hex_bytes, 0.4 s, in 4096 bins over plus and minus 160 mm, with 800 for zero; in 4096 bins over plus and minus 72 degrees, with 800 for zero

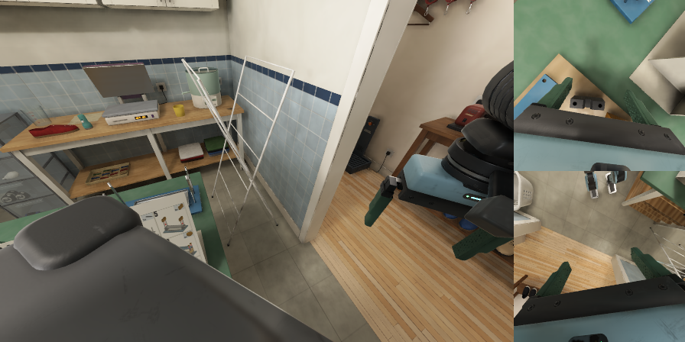R 247 248 145, 0 100 0, -89 0 46, 110. L -717 500 218, 27 90 34, 80 -1 -60, 94. Base. Head 27 40. Camera 1440, 0 64 77, 100 0 0

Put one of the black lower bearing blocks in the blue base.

8008008008008008000005B17738E1842868792244800800800800800
